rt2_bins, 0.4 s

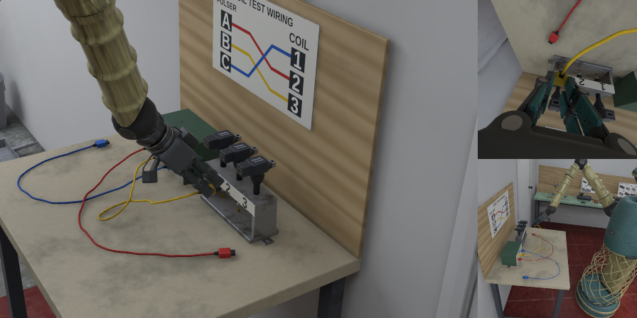R 769 -454 175, 57 -31 -76, 47 88 0, 21. Camera -254 -1247 961, 71 50 -49, 58 -81 2

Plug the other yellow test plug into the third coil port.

0 145 116 142 127 127 146 255
